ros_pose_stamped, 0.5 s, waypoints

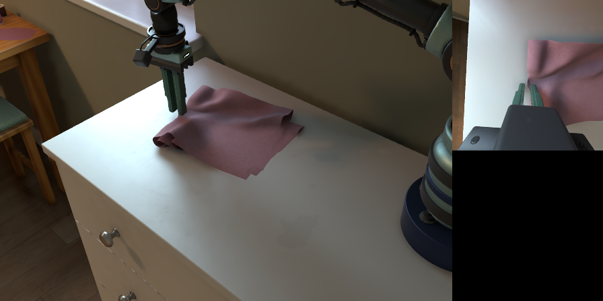R 453 -339 974, -1 1 -100, -82 57 2, 13. Camera 334 549 1573, 2 -78 -63, -100 1 -5
pose: {position: {x: 0.4530, y: -0.3390, z: 0.9739}, orientation: {x: 0.466, y: -0.885, z: -0.008, w: 0.004}}
gripper: {position: 0.0126}

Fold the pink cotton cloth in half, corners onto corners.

pose: {position: {x: 0.4517, y: -0.3378, z: 0.9938}, orientation: {x: 0.466, y: -0.885, z: 0.004, w: -0.001}}
